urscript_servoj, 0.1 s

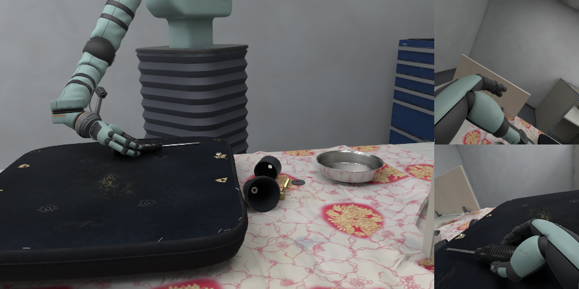R joints -12 29 36 61 126 -64 -9, 301 -552 97, 56 67 -49, 76 -65 -1, 26, tips 13 20 104, 18 58 105, 3 59 105. L joints 65 50 -35 86 -91 50 -138, 575 72 577, -13 -95 -30, -99 12 2, 81, tips 13 10 103, 18 -89 104, 3 -89 105. Torso joints 375. Camera 983 -1083 354, -61 73 -29, 77 63 -4
servoj([-0.2137, 0.4987, 0.6265, 1.0580, 2.1907, -1.1214, -0.1602]) # right
rq_move(173) # right
set_thumb([0.013, 0.020, 0.104]) # right
set_index([0.018, 0.058, 0.105]) # right
set_middle([0.003, 0.059, 0.105]) # right
servoj([1.1353, 0.8728, -0.6144, 1.4957, -1.5798, 0.8673, -2.4035]) # left
rq_move(0) # left
set_thumb([0.013, 0.010, 0.103]) # left
set_index([0.018, -0.089, 0.104]) # left
set_middle([0.003, -0.089, 0.105]) # left
set_torso([0.375])

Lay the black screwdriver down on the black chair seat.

servoj([-0.2131, 0.4989, 0.6256, 1.0580, 2.1893, -1.1208, -0.1611]) # right
rq_move(221) # right
set_thumb([0.015, 0.040, 0.098]) # right
set_index([0.017, 0.045, 0.101]) # right
set_middle([0.003, 0.053, 0.103]) # right
servoj([1.1356, 0.8722, -0.6146, 1.4941, -1.5794, 0.8676, -2.4045]) # left
